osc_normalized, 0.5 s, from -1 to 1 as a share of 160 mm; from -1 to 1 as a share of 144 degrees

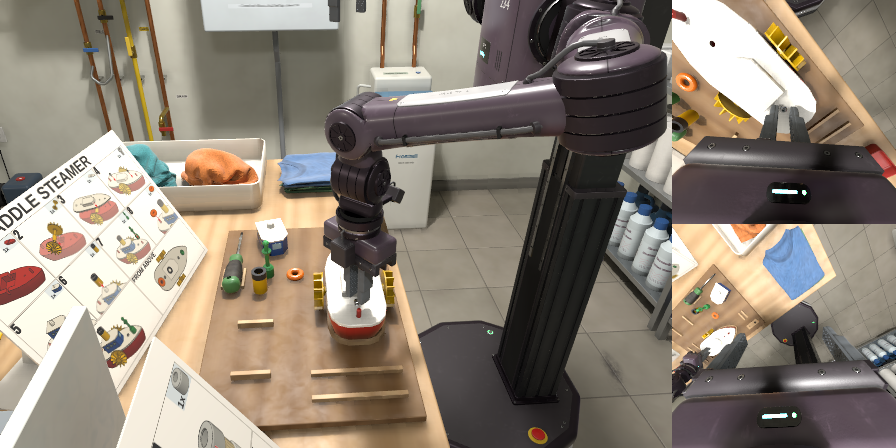R 396 -151 437, 0 0 -100, -53 -85 0, 110. L 421 332 93, 0 0 -100, -64 77 0, 16. Base. Camera 498 950 615, -6 -84 -53, -100 7 0

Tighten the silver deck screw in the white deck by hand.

[0.000, 0.000, 0.000, 0.000, 0.000, 0.000, -1.00, 0.000, -0.001, -0.046, 0.002, 0.000, 0.429, 0.72, 0.000, 0.000, 0.000]
